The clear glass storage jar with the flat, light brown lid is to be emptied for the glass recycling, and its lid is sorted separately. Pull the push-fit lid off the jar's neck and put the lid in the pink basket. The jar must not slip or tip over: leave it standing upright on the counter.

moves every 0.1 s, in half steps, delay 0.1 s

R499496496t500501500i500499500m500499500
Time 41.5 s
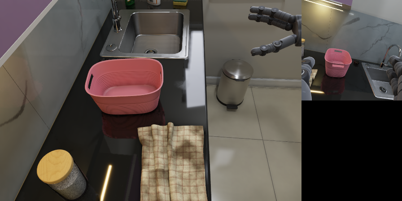C549 R579607416402507520519483597152t500408677i515590678m485590678e709684348

R492498491t500509500i500491500m500491500
R478500486501498497500t500512500i500488500m500488500
R462500475t500511499i500489499m500489499
R448502465501496494500t500508499i500490499m500490499
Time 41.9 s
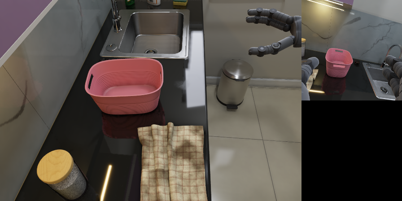C549 R576608415402508519518482597138t500419677i515579679m485579679e708684349

R434504455502494492500t500506500i500496500m500496500
R422504448501492490500t500506500i500495500m500495500e455494537
R415506444501492490500t500498501e444494542
R411506442501490487500t500507502i500488501m500488501e440488550
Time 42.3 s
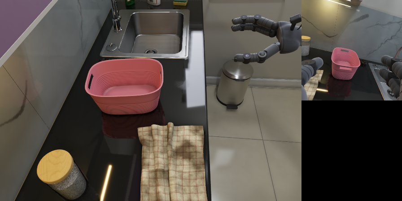C549 R561609406402513515512481597122t500427677i515572678m485572678e700683355

R411506442503490486500t500502500i500499500m500499500e437482557
R411506442503490486500t500506500i500496500m500496500e432476560
R408506441502488484500t500499499i500504500m500504500e452458575
R408504441502488484500t500499499i500503500m500503500e458444585
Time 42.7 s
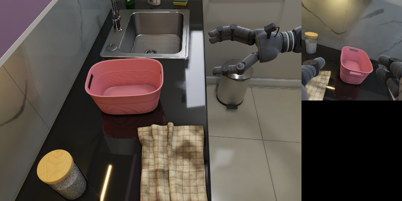C549 R541611394403522508504479598113t500431678i515566678m485566678e686681366

R411506442502488484500e448442580
R411508442501488483500e444434583
R409506443501486483500e427436575
R409506443501486483500
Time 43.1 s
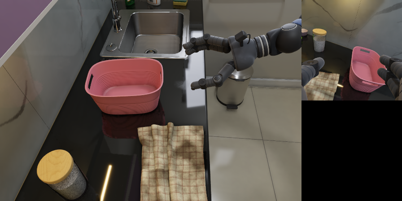C549 R522614382406533501493479597117t500429677i515569678m485569678e674669384

R408506441501486483500
R408504441502486482500
R411504442503488483500
R415504444503488483500e412432542
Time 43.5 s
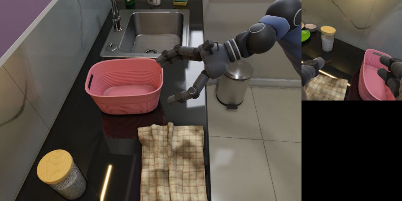C549 R502616370411544492481479596117t500429677i515569678m485569678e651659394

R417504444502488484500e416428539
R417504447502488484500e414428533
R415506444501488483500e413426529
R413502445502488484500e413416524
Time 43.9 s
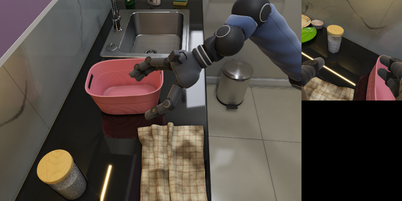C549 R484618359417554485471481594117t500429677i515569678m485569678e631645401

R412504443502488484500e421404529
R411506442502488484500e421396526
R410506447503490486500e414416504
R409510443501490487500e411422492
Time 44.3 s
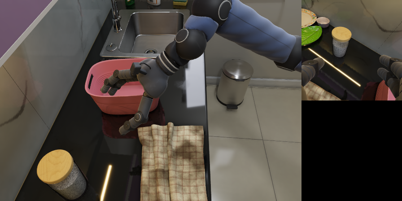C549 R465620348426564479460484590117t500429677i515569678m485569678e612625407

R408512441501490487500e411428485
R410514444501490487500e408444470
R411518446499490488500
R418520449501492490500
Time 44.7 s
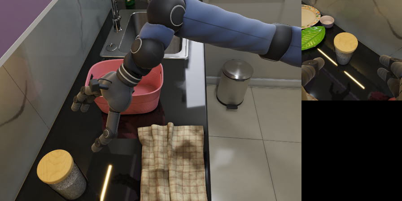C549 R445624336434571474452488587117t500429677i515569678m485569678e592609403

R426524453502494492500
R438522462501496494500
R450520468502496496500
R462518475501498497500
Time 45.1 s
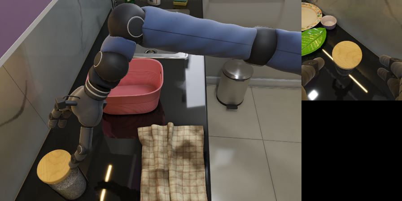C549 R430630327441575471447491584117t500429677i515569678m485569678e573604391

R472512480502498499500
R486506490
R496500493500500500500
R501498497
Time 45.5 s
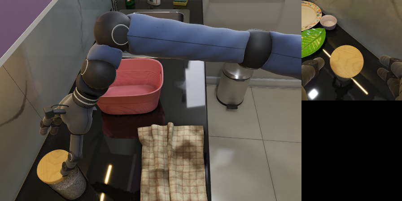C549 R426632325442576471446491584117t500429677i515569678m485569678e569604388

hold
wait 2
R499496496
hold
hold
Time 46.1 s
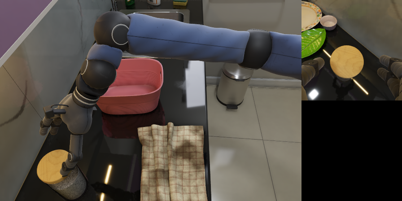C549 R426632325442576470446491584117t500429677i515569678m485569678e569604388

hold
R501510490
R499524481
R493536476502500499500
R486540476
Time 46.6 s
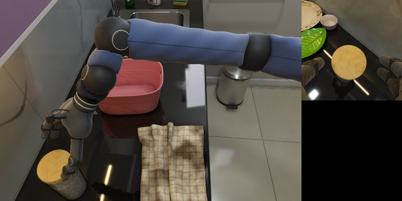C549 R425635323442576471446491584117t500429677i515569678m485569678e569606387

R481538479502500496500e486508483
R482530483e484502484
R482522488e488504486
R489516491
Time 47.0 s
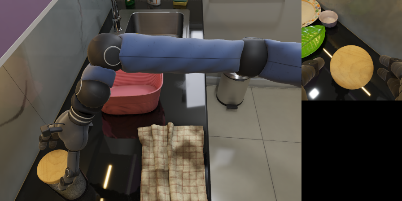C549 R421644319443577471446492584117t500429677i515569678m485569678e566608383

R494508494
hold
hold
hold
Rt500507500i500496500m500496500
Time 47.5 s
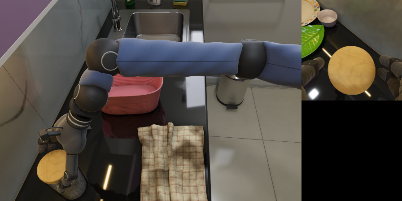C549 R420645319443577471446491584117t500429677i515569678m485569678e565609382

hold
Rt500505500i500496500m500496500
Ri500496500m500496500
Ri500496500m500496500
Rt500501500i500496500m500496500
Rt500503500i500496500m500496500
Rt500503500i500496500m500496500
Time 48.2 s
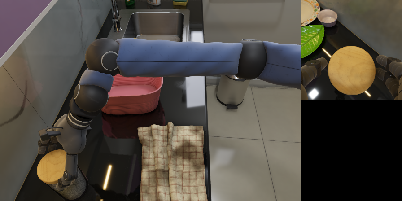C549 R420645319443577471446491584103t500436677i515562678m485562678e565609382

Rt500503500i500496500m500496500
Rt500503500i500495500m500496500
Rt500503500i500495500m500501500
Rt500503500i500495500m500501500
Rt500503500i500495500
Rt500503500i500495500
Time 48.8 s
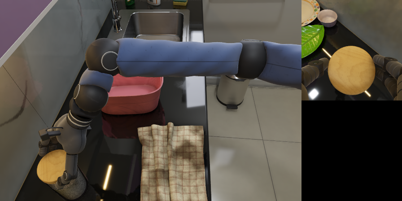C549 R420645319443577471446491584094t500441677i515554678m485560678e565609382

Rt500498500i500495500
Ri500495500
Ri500495500
Ri500495500
Ri500495500
Ri500495500
Ri500495500
Ri500495500
Ri500495500
Ri500495500
hold
Ri500495500
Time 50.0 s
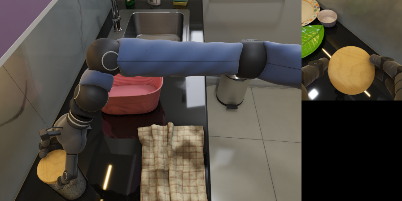C549 R420644319443577472446491584091t500439677i515546679m485560678e565609383

Ri500495500
hold
Ri500495500
Rt500507500i500495499m500496500
Rt500519499i500487498m500487500
Rt500529497i500479496m500479499
R501498497t500529496i500476495m500478499
R501494497t500530495i500474494m500477498
R501490497
R501484497t500530496i500473495
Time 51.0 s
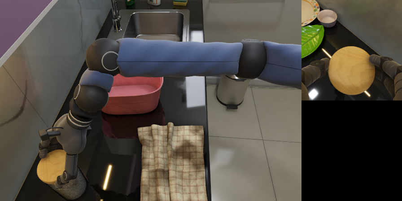C549 R420644319443577472446491584085t500444676i515546678m485558678e565608382

R502482499
R501482497
R501480497
R501478497
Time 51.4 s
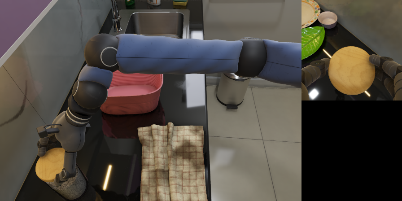C549 R420641319443577471446491584085t500444676i515546679m485558678e565607383

R501476497
R501476497
R501480497
hold
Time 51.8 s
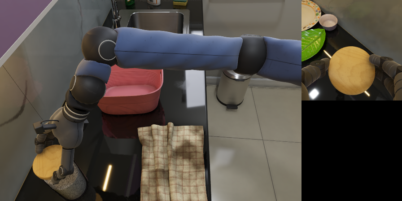C549 R420637319443577471446491584085t500444676i515546679m485558678e564604383

hold
hold
R506490508
R511482524500502500500
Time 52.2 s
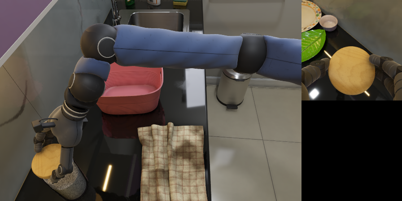C549 R420636319443577471446491584085t500444676i515546679m485558678e563604383

R518474541500504500500
R524470554500504500500
R530472571500504500500
R534476583500506500500e544486545
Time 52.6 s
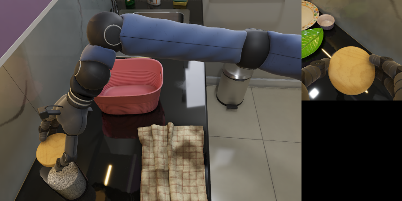C549 R424632327443577473448491585085t500444676i515546679m485558678e567602387

R536484594500508500500
R540490596502508499500
R539498594502508499500
R537498595500510500500
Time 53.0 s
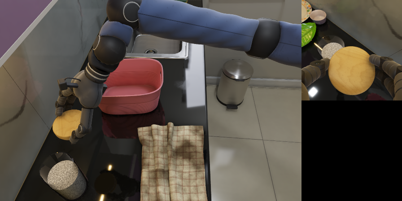C549 R432628347441577476452491587085t500444676i515546679m485558678e578600397

R537500595500510500500
R540498596500510500500
R539498594502510499500
R539496594502510499500e550492532
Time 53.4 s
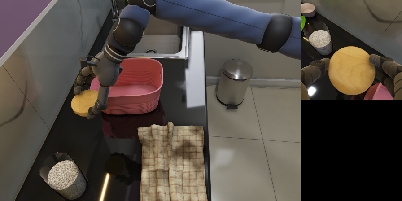C549 R440629368439577480459491591085t500444676i515546679m485558678e590602405

R537496595500508500500e553490532
R538498597500508500500
R540504596500510500500
R538510593502508499500
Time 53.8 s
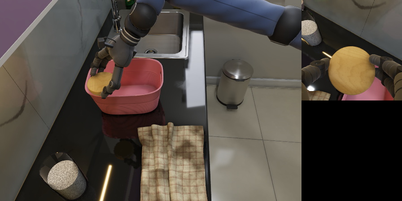C549 R449629391438577484465491593085t500444676i515546679m485558678e604600413

R534518583502508499500
R529524572500506500500
R524532558500506500500
R520532549
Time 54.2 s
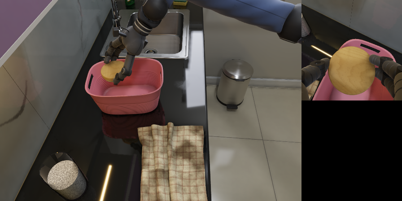C549 R456633407438577487470491595085t500444676i515546679m485558678e611602415

R513530534502504499500
R509522525
R505510511
hold
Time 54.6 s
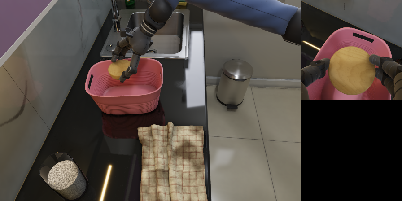C549 R460640417438578489472491596085t500444676i515546679m485558678e616605416

hold
hold
hold
R501498497
R501506497
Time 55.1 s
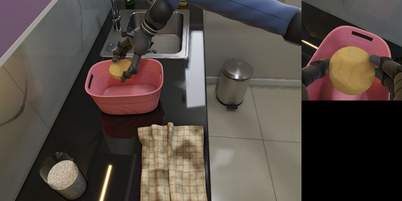C549 R460640417438578489472491596085t500444676i515546679m485558678e616605416

R498520497
R497538495
R498556497e507530493
R501572497e512534492
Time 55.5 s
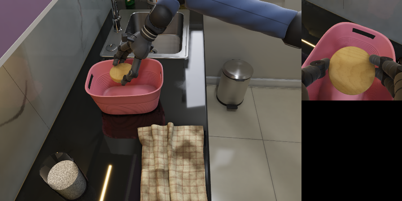C549 R459648417438578489472491596085t500444676i515546679m485558678e616609415

R501580497
R499584496
R499582496
R501574497
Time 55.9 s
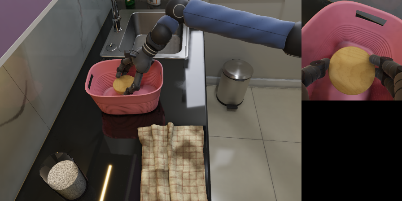C549 R459666417438578489472491596085t500444676i515546679m485558678e618617412

R502564499
R501554497
R501542497
R501532497
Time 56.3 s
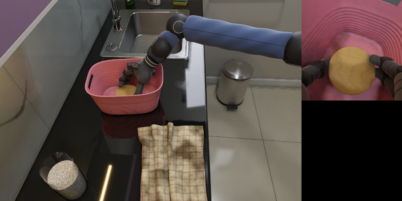C549 R459677417438578489472491596085t500444676i515546679m485558678e619623410

R501522497e505508497
R501512497
hold
hold
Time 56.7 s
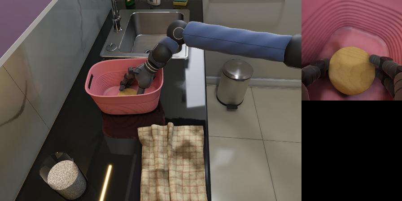C549 R459682417438578489472491596085t500444676i515546679m485558678e620625409

Rt500522498i500479496m500482499
Rt500508500i500493499m500494500
Rt500499500i500501500m500501500
Rt500498500i500502500m500502500
Rt500497500i500504500m500503500
Rt500496500i500505500m500503500
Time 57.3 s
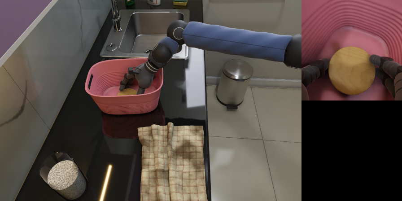C549 R459682417438578489472491596089t500442676i515547679m485561678e620625409

Rt500492500i500519499m500509500
Rt500494500i500518499m500506500
Ri500511499m500502500
Ri500502500m500497500
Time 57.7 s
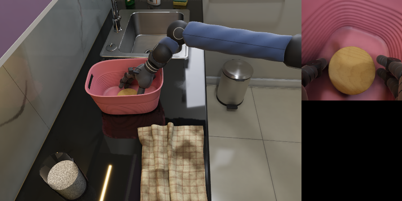C549 R459682417438578489472491596108t500435676i515564678m485567678e620625409

R499494496
R501484497
R501470497
R503454498
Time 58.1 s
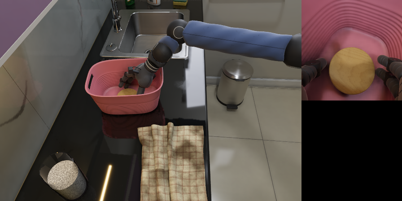C549 R459680417438578489472491596108t500434676i515564678m485565678e620625410

R504440499
R506424501
R509414499e498460516
R512406499e501454519
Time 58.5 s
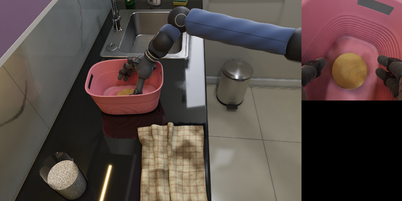C549 R461665417438577489472491596107t500434676i515564678m485565678e620618413

R516402502e501452519
R519404504e502454518
R519406504e504454517
R518414502e504458514
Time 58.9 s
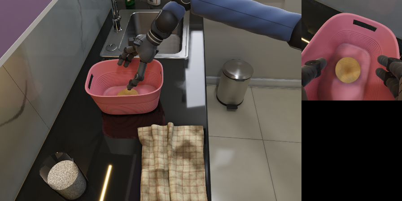C549 R464647418437577490472491596107t500434676i515564678m485565678e621610416

R518424502
R518438502
R516454502
R507472500
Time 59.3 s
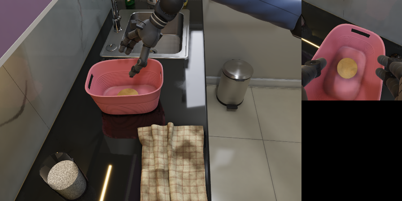C549 R469632420438577489472491596107t500434676i515564678m485565678e623601419

hold
hold
hold
hold
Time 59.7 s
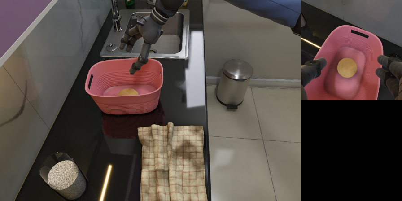C549 R469631420438578489472491596107t500434676i515564678m485565678e623601419

hold
R499496496
hold
R499496496
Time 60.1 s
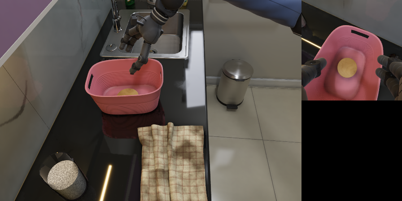C549 R469631420438578489472491596107t500434676i515564678m485565678e623601419

hold
hold
hold
hold
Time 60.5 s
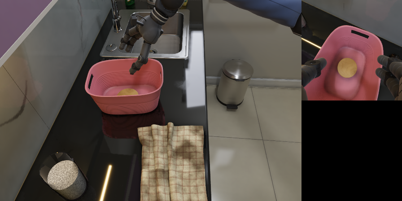C549 R469631420438578489472491596107t500434676i515564678m485565678e623601419

done
